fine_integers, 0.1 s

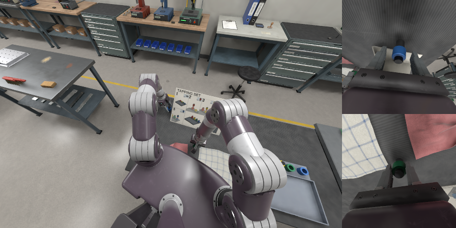R 302 13 53, 0 0 -100, -20 98 0, 36. L 474 348 58, 7 -38 -92, 98 21 -1, 64. Base. Camera 3 38 854, 46 27 -85, 51 -86 0
30173,1322,5308,3119,-31244,30,3569,47427,34811,5766,17608,21955,-3713,6358,0,0,0

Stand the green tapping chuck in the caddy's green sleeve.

30169,1319,5284,3128,-31252,29,2366,47531,34605,5467,17600,21948,-3659,6358,5,-12,-1
